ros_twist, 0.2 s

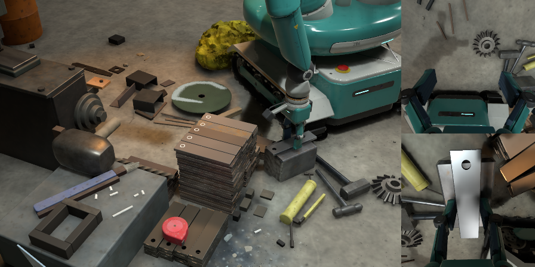R 328 -333 107, 0 0 -100, -99 -11 0, 38. L 571 -39 285, 0 0 -100, 0 -100 0, 96. Camera 1208 -979 929, -74 30 -60, 39 92 -3

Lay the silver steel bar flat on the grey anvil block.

right_twist: {linear: {x: 0.000, y: 0.000, z: -0.027}, angular: {x: 0.00, y: 0.00, z: 0.00}}
right_gripper: {position: 0.024}
left_twist: {linear: {x: 0.000, y: 0.000, z: 0.000}, angular: {x: 0.00, y: 0.00, z: 0.00}}
left_gripper: {position: 0.096}
